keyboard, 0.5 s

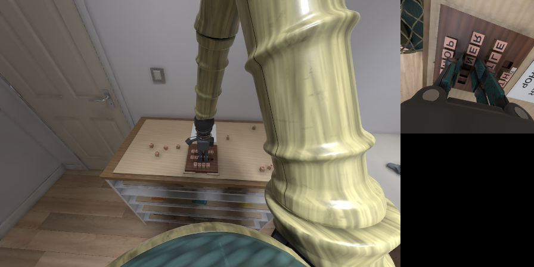R 15 561 457, 0 100 -1, 6 1 100, 30. Head -22 41. Camera 620, 0 66 75, 100 0 0

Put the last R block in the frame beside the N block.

> d27 r29 w34 q28
